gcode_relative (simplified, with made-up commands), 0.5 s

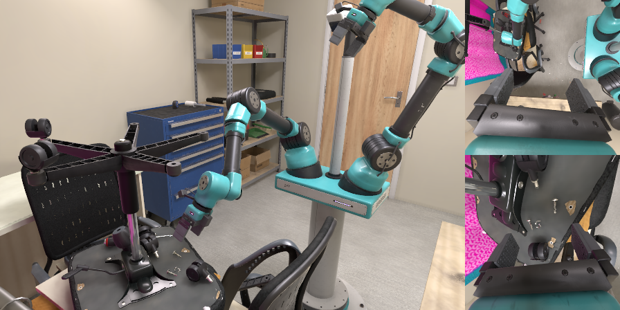R 806 -160 840, 40 -27 -88, -91 -23 -35, 94. L 332 118 1438, 24 -45 -86, -91 20 -36, 94. Camera 1364 525 1415, -71 -62 -32, -66 76 0

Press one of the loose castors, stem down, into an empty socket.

T1 G91 G1 X0.7 Y-8.9 Z2.8 A15.7 B-2.2 C-33.9 S94.0
